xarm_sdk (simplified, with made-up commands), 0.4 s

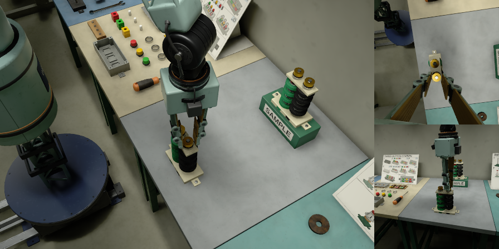R 425 -549 183, 0 0 -100, 96 -27 0, 35. Camera 159 -1014 970, 29 52 -81, 87 -49 0
arm.set_servo_cartesian([425.4, -549.3, 183.1, -179.8, -0.1, 74.2])
arm.set_gripper_position(168)

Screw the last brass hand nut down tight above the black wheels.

arm.set_servo_cartesian([425.4, -549.3, 195.1, -179.8, -0.1, 73.5])
arm.set_gripper_position(213)
